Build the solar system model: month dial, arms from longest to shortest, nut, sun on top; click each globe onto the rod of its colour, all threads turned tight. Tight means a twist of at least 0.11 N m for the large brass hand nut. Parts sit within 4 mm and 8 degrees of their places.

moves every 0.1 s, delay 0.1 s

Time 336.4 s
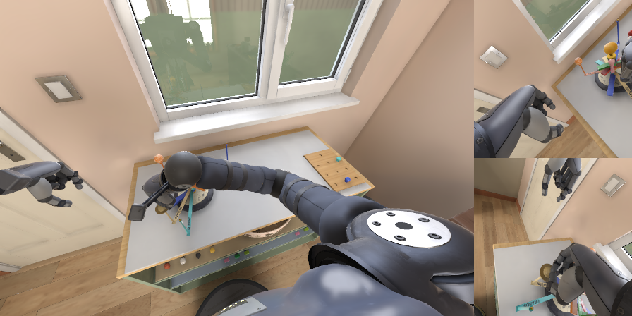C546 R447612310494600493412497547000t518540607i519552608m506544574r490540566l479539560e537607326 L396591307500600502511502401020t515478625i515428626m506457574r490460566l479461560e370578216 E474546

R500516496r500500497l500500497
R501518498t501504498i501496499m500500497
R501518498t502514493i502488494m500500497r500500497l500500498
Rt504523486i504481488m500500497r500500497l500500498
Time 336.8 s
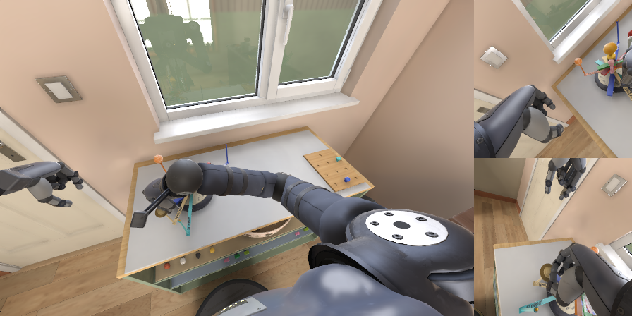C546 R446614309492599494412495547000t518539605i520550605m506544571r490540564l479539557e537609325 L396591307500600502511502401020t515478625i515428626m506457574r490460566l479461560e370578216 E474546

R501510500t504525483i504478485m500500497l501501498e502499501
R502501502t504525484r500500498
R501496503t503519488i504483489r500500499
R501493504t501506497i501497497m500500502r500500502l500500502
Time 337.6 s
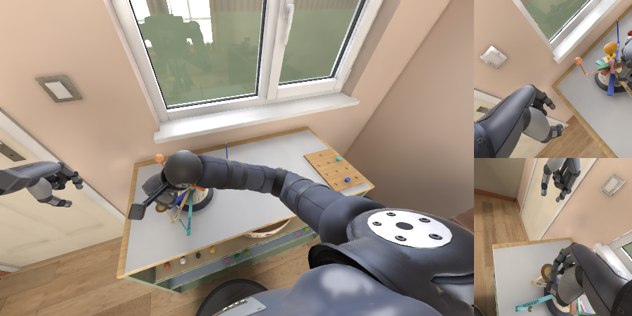C546 R448610311494600493412498547003t518535606i518560607m506544570r491540563l479540558e537605327 L396591307500600502511502401020t515478625i515428626m506457574r490460566l479461560e370578216 E474546

Rm500500502
Rm500500502r499500502l500499501
R501499500
R504494503
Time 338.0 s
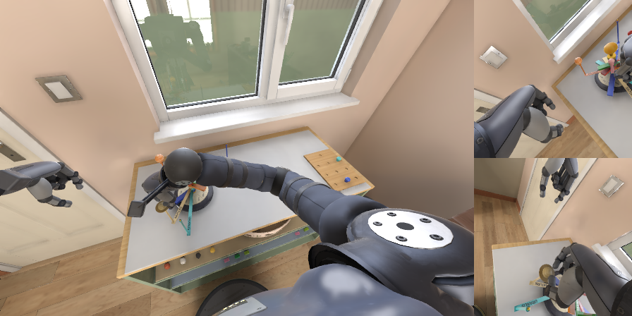C546 R448609311494600493412498547007t518532607i518563608m507544574r490540566l479539559e536605327 L396591307500600502511502401020t515478625i515428626m506457574r490460566l479461560e370578216 E474546

R508487508
R519485519500501500500
R531488530500502500500t500497500i500502500
R539494536500504500500t499490501i499509500
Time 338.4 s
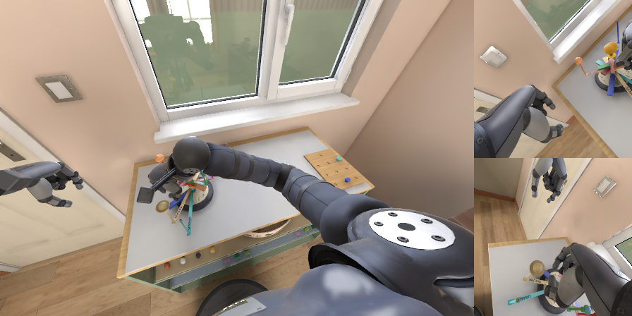C546 R454604317494600494412497548007t518532607i518563608m507544574r490540566l479539559e540603330 L397591307500600502511502401020t515478625i515428626m506457574r490460566l479461560e371578216 E474546

R541499538500506499500
R541501537500507499500
R541502536501508499500t500498499
R543503534501508499500t500500499
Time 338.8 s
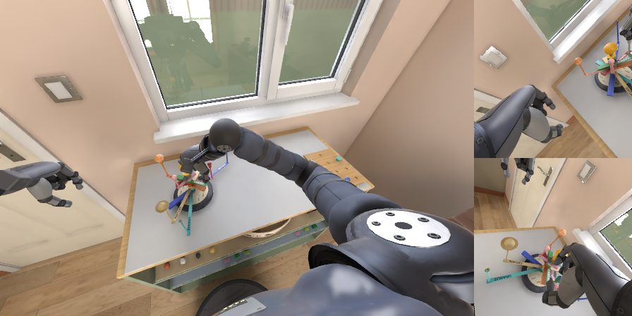C546 R471604333494600494417498555021t517522607i517572608m507544574r490540566l479539559e558601331 L396591307500600502511502401020t515478625i515428626m506457574r490460566l479461560e370578216 E474546

R545503531501509500500
R548502528500509500500
R549502525500509499500
R550501523501508499500
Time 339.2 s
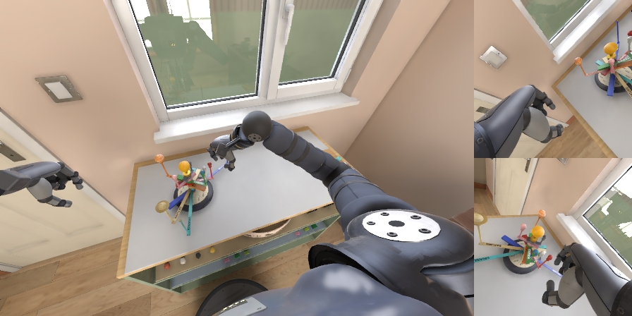C546 R491605347493600496425498566021t517522606i517572608m507544574r490540566l479539559e579598327 L396591307500600502511502401020t515478625i515428626m506457574r490460566l479461560e370578216 E474546

R551501521501508499500
R552501519501509499500
R553501517500509499500
R553501514500509499500
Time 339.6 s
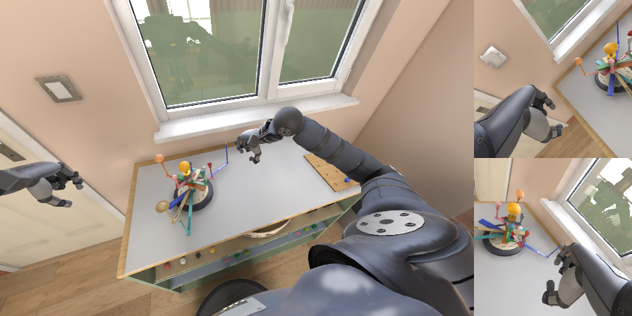C546 R516605356494600498435498576021t517522606i517572608m507544574r490540566l479539559e606588315 L396591307500600502511502401020t515478625i515428626m506457574r490460566l479461560e370578216 E474546

R552500513500508499500
R542500510501507499500e538442473
R528499506e524452481
R519499504500503499500e512486486
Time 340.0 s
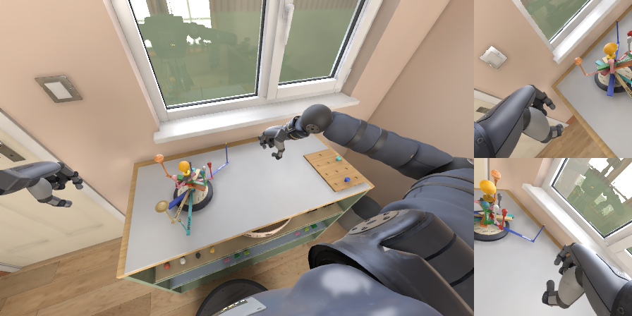C546 R533605361495600499443498582021t517522606i517572608m507544574r490540566l479539559e619571306 L396591307500600502511502401020t515478625i515428626m506457574r490460566l479461560e370578216 E474546

R518500505500503499500e505516487
R521502505500504500500
R527502506500505500500
R539501509500506499500
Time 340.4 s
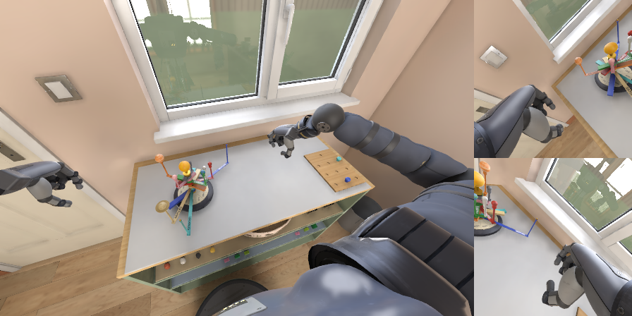C546 R542605363495600499447498584021t517522606i517572608m507544574r490540566l479539559e623573300 L396591307500600502511502401020t515478625i515428626m506457574r490460566l479461560e370578216 E474546

R550502512500508499500
R554505514500509499500
R554508515500509498500
R553510516500508498500
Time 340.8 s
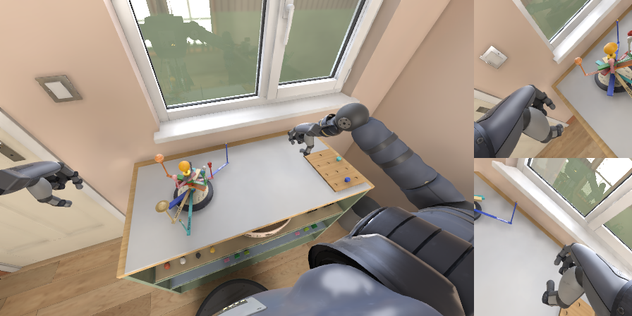C546 R563607368495600500457498590021t517522606i517572608m507544574r490540566l479539559e622588290 L396591307500600502511502401020t515478625i515428626m506457574r490460566l479461560e370578216 E474546

R552511516500508499500
R550513517501509499500e500505490
R549515518501509498500
R549518518500509498500
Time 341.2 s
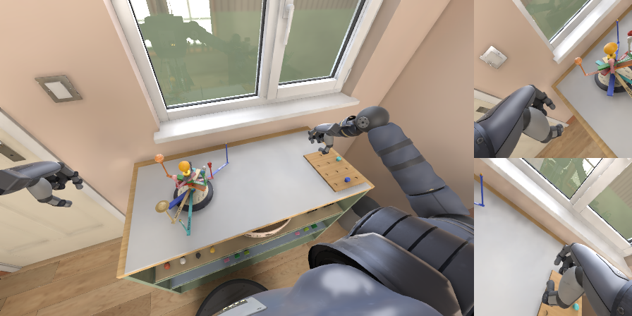C546 R585612376497600501469498595021t517522606i517572608m507544574r490540566l479539559e621593284 L396591307500600502511502401020t515478625i515428626m506457574r490460566l479461560e370578216 E474546

R548521519500509499500
R546523520501508499500
R545525520501508498500
R544526520501509498500
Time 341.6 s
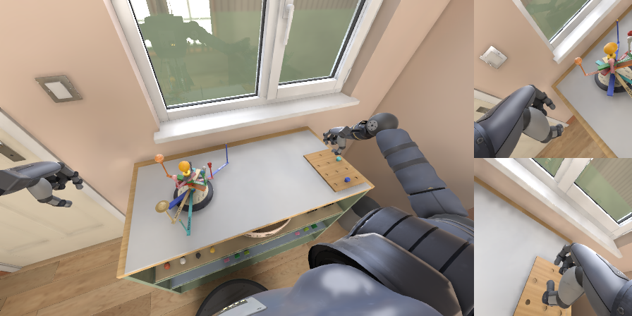C546 R606622384498600501481498598021t517522606i517572608m507544574r490540566l479539559e621594283 L396591307500600502511502401020t515478625i515428626m506457574r490460566l479461560e370578216 E474546

R543527520501509499500
R542529519500507499500
R539531518500505499500
R535532517501504499500
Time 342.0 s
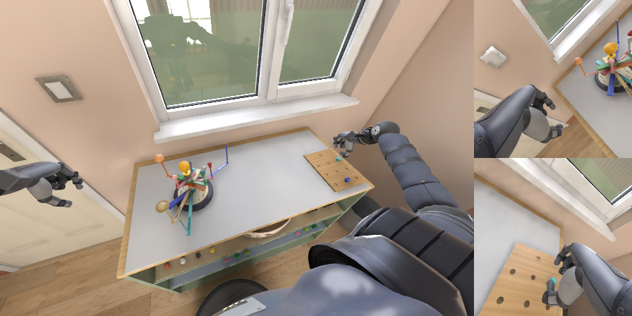C546 R627636393499600501493499600021t517522606i517572608m507544574r490540566l479539559e619593291 L396591307500600502511502401020t515478625i515428626m506457574r490460566l479461560e370578216 E474546

R527530513
R515524508501501499500
R505516504
R501507501
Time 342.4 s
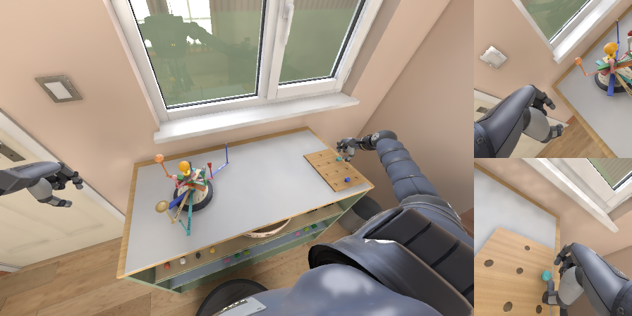C546 R634646397500600502495498600021t517522606i517572608m507544574r490540566l479539559e616594296 L396591307500600502511502401020t515478625i515428626m506457574r490460566l479461560e370578215 E474546

R500501500
hold
hold
R500505500
R500511500
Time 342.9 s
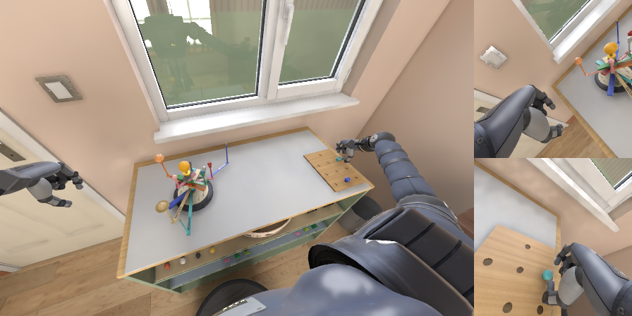C546 R634647397500600502495498600021t517522606i517572608m507544574r490540566l479539559e615595296 L396591307500600502511502401020t515478625i515428626m506457574r490460566l479461560e370578216 E474546

R500513500
R500511500
R500507500
hold
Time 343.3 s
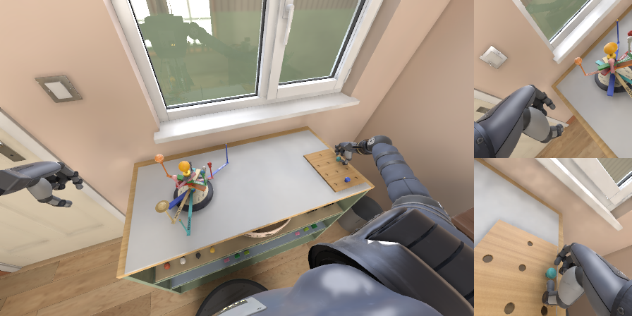C546 R634652397500600502495498600021t517522606i517572608m507544574r490540566l479539559e614596297 L396591307500600502511502401020t515478625i515428626m506457574r490460566l479461560e370578216 E474546

hold
Rt500504500i500496500
Rt500505500i500495500
Ri501495500
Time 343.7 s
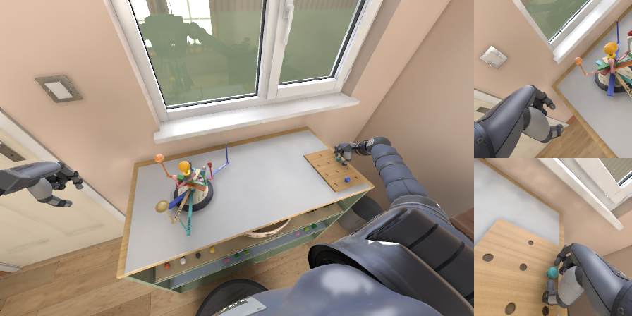C546 R635652397500600502495498600018t517524606i517570608m507544574r490540566l479539559e613597297 L396591307500600502511502401020t515478625i515428626m506457574r490460566l479461560e370578216 E474546

Ri501495500
Ri501495500
Rt500501500i500495500
Rt500503500i500495500
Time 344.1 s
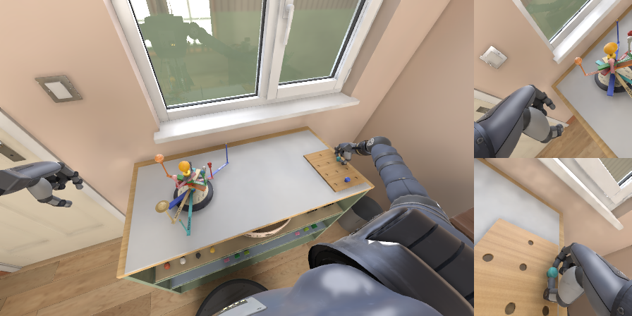C546 R635652397500600502495498600011t517528607i518563608m507544574r490540566l479539559e613597297 L396591307500600502511502401020t515478625i515428626m506457574r490460566l479461560e370578216 E474546

Rt501504500i501495500
Rt501502499i501498499m500500499
Rt501504498i501496497m500500497r500501498l500500498
R500499500t501507496i501493495r500500497l501500497
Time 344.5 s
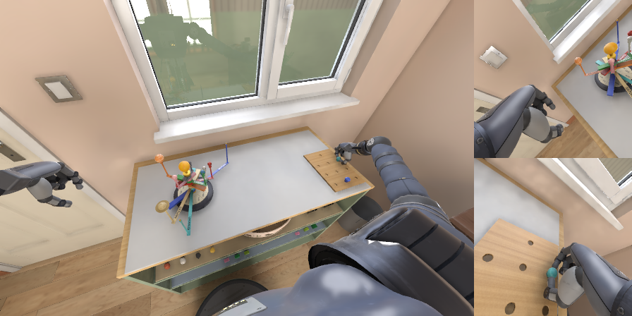C546 R635652397500600502495498600009t517529607i518561608m507544574r490540566l479539559e614597297 L396591307500600502511502401020t515478625i515428626m506457574r490460566l479461560e370578216 E474546

R500490500t500506497i501493496m500500497
R497481498t500507497i501491496m500500497r500500497l501501497
R482478490m500500497r500500497
R466480482500498500500m500500497l500500498e514499471
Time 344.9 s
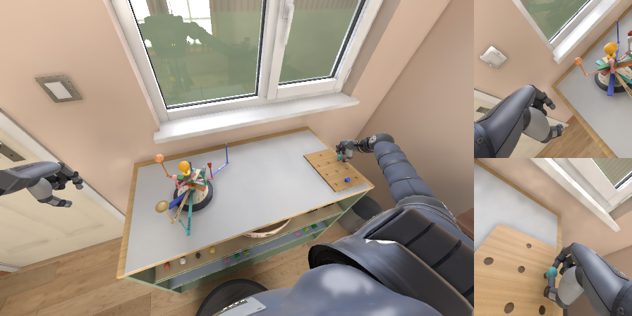C546 R633647396500600502495498600008t518530606i518562608m507544570r490540562l479540556e615595296 L396591307500600502511502401020t515478625i515428626m506457574r490460566l479461560e370578216 E474546

R457483477500495500500m500500497r500501497l500500498
R455486475500491501500
R454488475499488501500m500500497r500501497l500501498
R453489475499485501500
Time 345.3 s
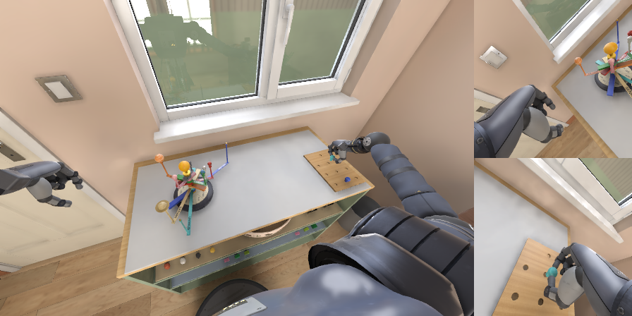C546 R615640387500600503486497599007t518531607i518562608m507544566r490541559l479540553e620596284 L396591307500600502511502401020t515478625i515428626m506457574r490460566l479461560e370578216 E474546

R453489475500483501500
R453489475500483501500m500501498r500501498l500501499
R453489475499483501500
R453490475499483500500
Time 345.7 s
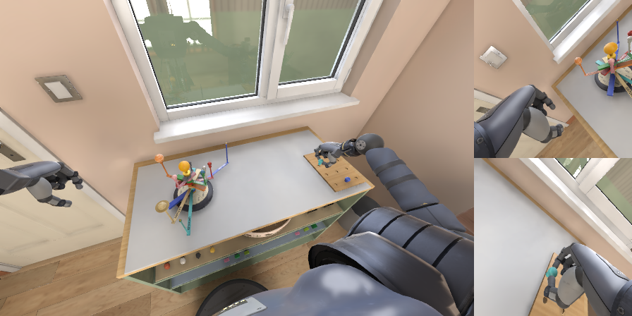C546 R593634374500600502460498592008t518531607i518562608m507545563r490541556l478542552e620598275 L396591307500600502511502401020t515478625i515428626m506457574r490460566l479461560e370578216 E474546

R453490475500483500500r500502499l500500499
R453490475500483501500e502496497
R453490475499484501500
R453490476499484501500
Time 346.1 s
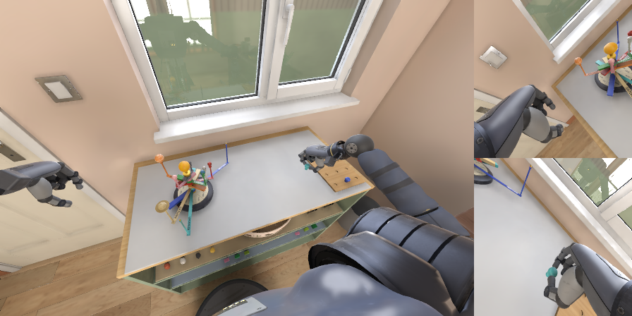C546 R575631364499600502441498581008t518531607i518562608m507545563r490543556l478542551e621598273 L396591307500600502511502401020t515478625i515428626m506457574r490460566l479461560e370578216 E474546

R454489476500483501500
R454489476500483501500
R453489475500484500500
R453489475499484500500
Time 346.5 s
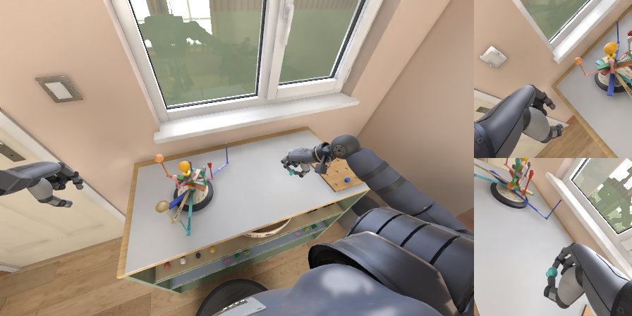C546 R555626354499600502423498564008t518531607i518562608m507545563r490543555l478541551e621596276 L396591307500600502511502401020t515478625i515428626m506457574r490460566l479461560e370578216 E474546

R454490475499484501500
R454490476500484501500
R453489476500484501500
R453489476500484501500
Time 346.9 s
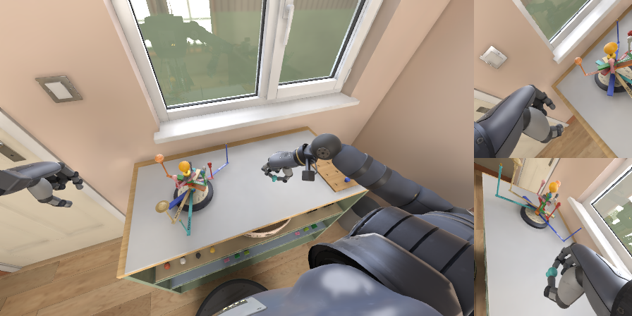C546 R535622343499600501410498544008t518531607i518562608m507545563r490543555l478541551e621591287 L396591307500600502511502401020t515478625i515428626m506457574r490460566l479461560e370578216 E474546

R455490476500484501500e483501536
R456489477499484501500e470521534
R454489476499484501500e460531534
R453489476500484501500e453531533
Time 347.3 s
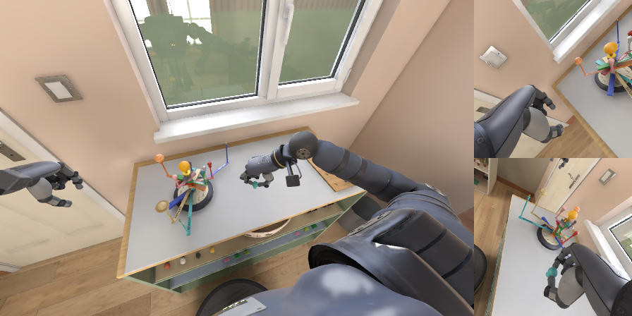C546 R513617331498600500402498518008t518531607i518562608m507545563r490543555l478541551e609594306 L396591307500600502511502401020t515478625i515428626m506457574r490460566l479461560e370578216 E474546

R453490475500484501500
R453490475500484500500
R453491475500485500500
R453491475500486501500
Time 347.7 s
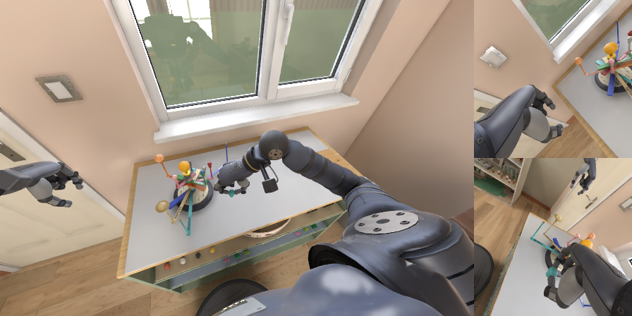C546 R495613321499600500400499497008t518531607i518562608m507545563r490543555l478541551e592603317 L396591307500600502511502401020t515478625i515428626m506457574r490460566l479461560e370578216 E474546

R454492475500489501500
R454494475500493500500t499506497
R456497476
R461500478
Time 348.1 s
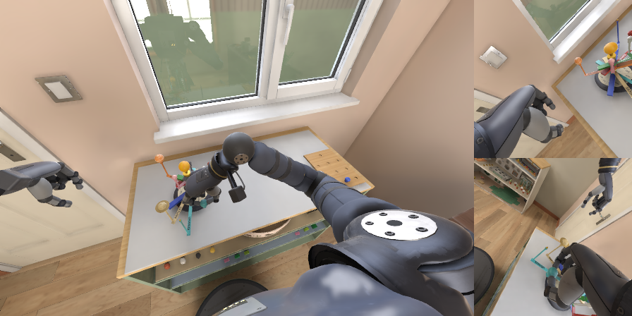C546 R473610309499600500402499482008t517531607i518562608m507545563r490543555l478541551e560608326 L396591307500600502511502401020t515478625i515428626m506457574r490460566l479461560e370578216 E474546

R471502484e467507497
R481503489
R491502495
hold
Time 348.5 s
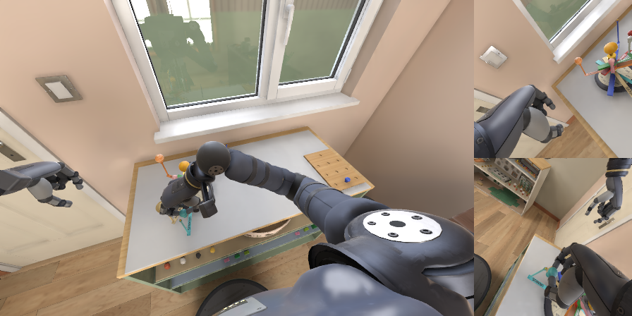C546 R463611304499600500402499483008t517531607i518562608m507545563r490543555l478542551e551609325 L396591307500600502511502401020t515478625i515428626m506457574r490460566l479461560e371578216 E474546

R500500500
hold
R500500499
R497500497
R493501495
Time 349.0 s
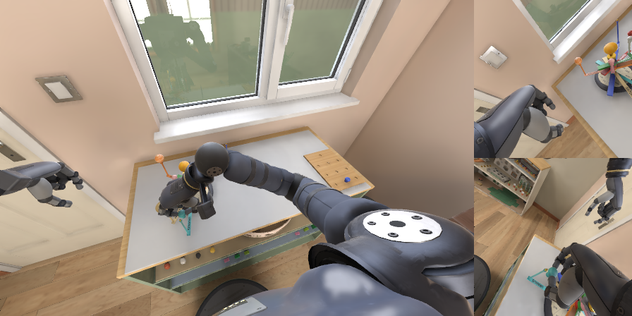C546 R463611303498600500402498483008t517531607i518562608m507545563r490543555l478541551e550610325 L396591307500600502511502401020t515478625i515428626m506457574r490460566l479461560e370578216 E474546

R493502495
R495503497
R498504499
R500504500
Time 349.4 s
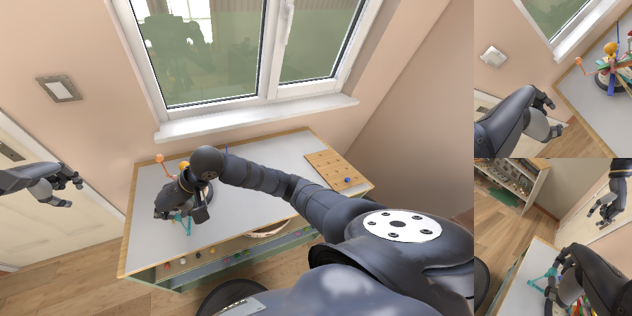C546 R460612302498600500402498483008t517531607i518562608m507545563r490543555l478541551e547610325 L396591307500600502511502401020t515478625i515428626m506457574r490460566l479461560e371578216 E474546

R501505499
R501506497
R501507496
R501507495
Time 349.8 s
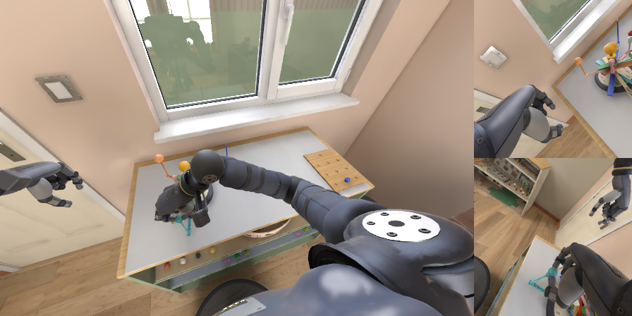C546 R461615301498600500402498483008t517531607i518562608m507545563r490543555l478541551e549612323 L396591307500600502511502401020t515478625i515428626m506457574r490460566l479461560e370578216 E474546

R501505496
hold
R500500500
hold
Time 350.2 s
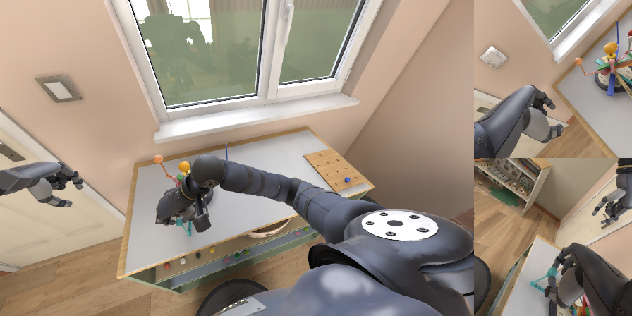C546 R461617300498600500402498483008t517531607i518562608m507545563r490543555l478541551e549612322 L396591307500600502511502401020t515478625i515428626m506457574r490460566l479461560e370578216 E474546

R500499500
R499495503
R499491506t500505497i502492496
R500493505t500502499i501497499
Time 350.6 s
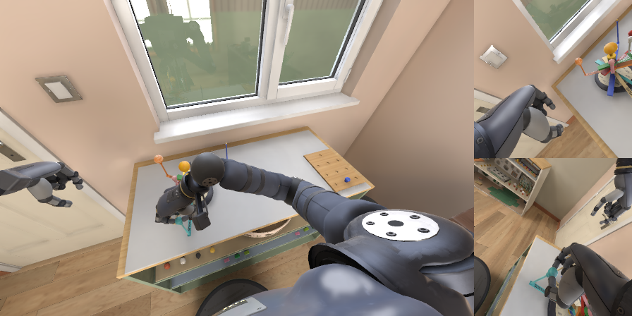C546 R460615301498600500402498483008t517531607i518562608m507545563r490543555l478541551e549612323 L396591307500600502511502401020t515478625i515428626m506457574r490460566l479461560e370578216 E474546

R500497502t500499500i500501500
Rt500498500i499502500
Rt500497500i499503500
Rt500497500
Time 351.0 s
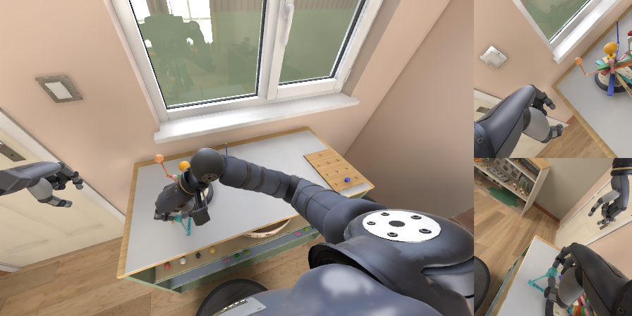C546 R460614302498600500402498483010t517529607i518564608m507545563r490543555l478541551e548611324 L396591307500600502511502401020t515478625i515428626m506457574r490460566l479461560e370578216 E474546

hold
R500495500t501500500m500499505r500498504l501499504
R500491500t501504499i501496499m500499511r500497511l501498509
R500490500t501505499i501494499l501498508
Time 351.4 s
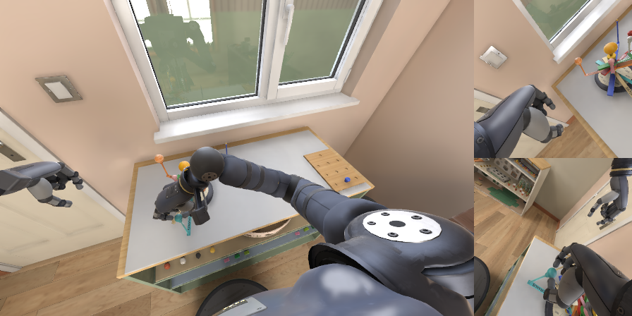C546 R460612302498600500402498483012t517528607i517565608m507544568r490541560l478540555e547610325 L396591307500600502511502401020t515478625i515428626m506457574r490460566l479461560e370578216 E474546

R500493500t501505500
R500496500t500503500i500495500
Ri501495500
Rt500502500i501495500
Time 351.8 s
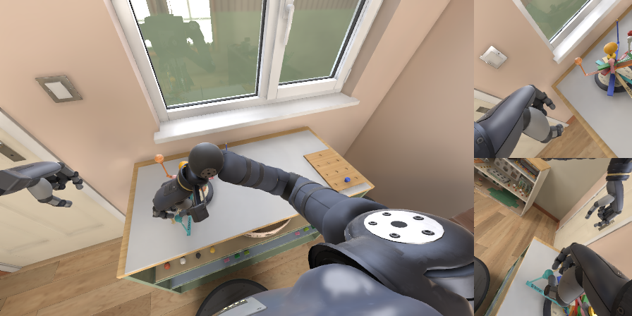C546 R460610302498600500402498483003t518533606i518558608m507544574r490540566l479539559e546609325 L396591307500600502511502401020t515478625i515428626m506457574r490460566l479461560e370578216 E474546

Rt500503500i501495500
Rt500504500i500495500
Ri500496500
R501501500t500503500
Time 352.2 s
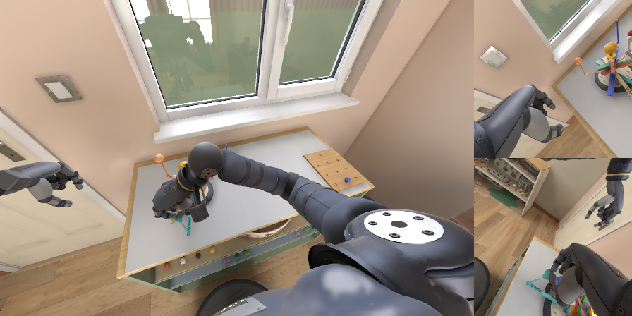C546 R460610302498600500402498483000t518537606i519552608m507544574r490540566l479539559e546609325 L396591307500600502511502401020t515478625i515428626m506457574r490460566l479461560e370578216 E474546

R501505498t500503500
R501510495t500504500
R501513494t500505500
R501515494t500500499
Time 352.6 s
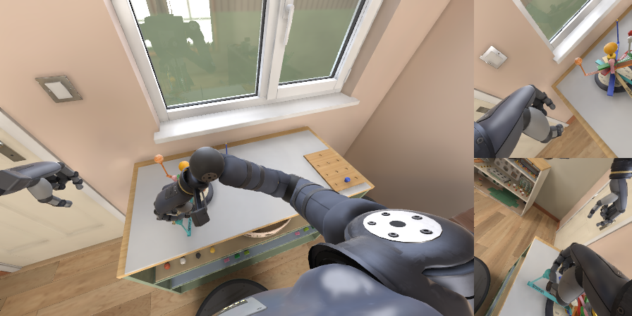C546 R461613300498600500402498483000t518540607i519552608m507544574r490540566l479539559e547611324 L396591307500600502511502401020t515478625i515428626m506457574r490460566l479461560e370578216 E474546

R501517496t501509494i502491494m500500499r500500498l500500499
R501519498t503518488i504482487m500500497r500500497l500500497
R501516500t504525482i505477482l501500497
R501514501t504524484i505478484m500500497r500500497
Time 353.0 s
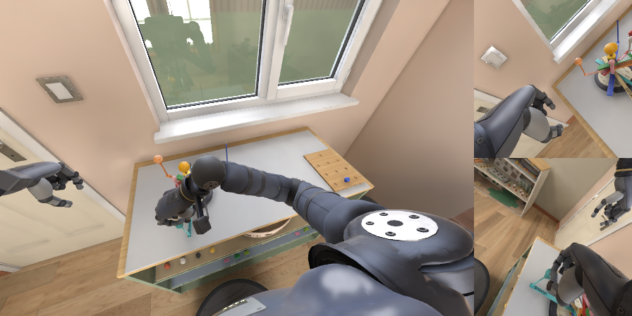C546 R460617299497600500402497483000t518540604i520551605m507544572r490540564l479539557e549613323 L396591308500600502511502401020t515478625i515428626m506457574r490460566l479461560e370578216 E474546

R500504502m500500497r500500497l501501498
R500495503l500500498
R500490505t503518489i503484489m500500499r500500499l500500499
R500489505t501505497i500498497m499500502r500500502l500500502
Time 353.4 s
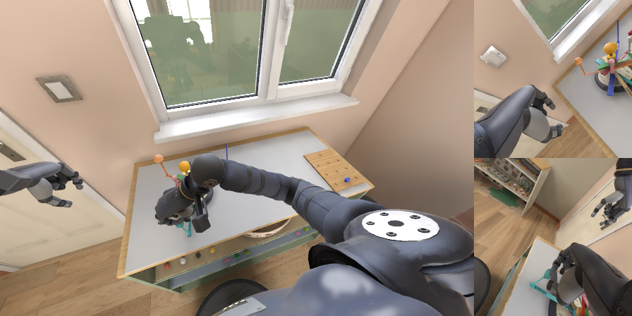C546 R461614300498600500402498483000t517541605i520550607m507544569r490540561l479539555e548611324 L396591307500600502511502401020t515478625i515428626m506457574r490460566l479461560e371578216 E474546

R500488505t500493502i498510501m499499504l500500503
R499488505t500491501i498512501l500500503
R499492503m500500503r500500502
Rr500500502l500500502
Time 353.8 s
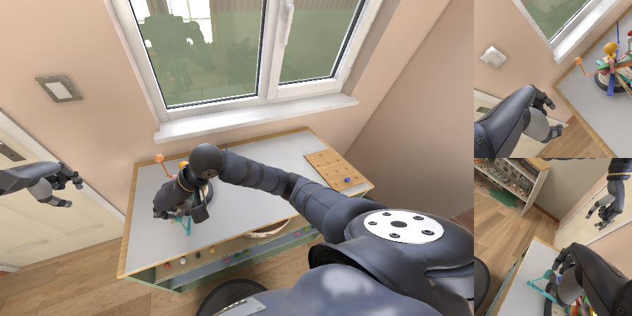C546 R460610302498600500402498483002t517534606i518560607m506543573r490540563l479539558e546609325 L396591307500600502511502401020t515478625i515428626m506457574r490460566l479461560e370578216 E474546

Rt500499500r500500502
Rm500500501
R501500501
R507499507
R515499514
